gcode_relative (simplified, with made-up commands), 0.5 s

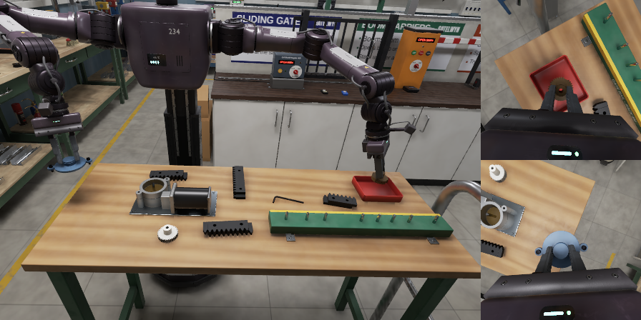R 467 -228 142, 28 14 -95, 44 -90 0, 31. L 408 724 82, 19 28 -94, 83 -56 0, 21. Base. Camera 1147 228 587, -84 4 -54, 2 100 5

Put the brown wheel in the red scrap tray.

T1 G91 G1 X0.0 Y0.0 Z0.0 A0.0 B0.0 C0.0 S0.0
T2 G91 G1 X-0.8 Y3.3 Z-0.1 A0.1 B0.0 C0.3 S0.0
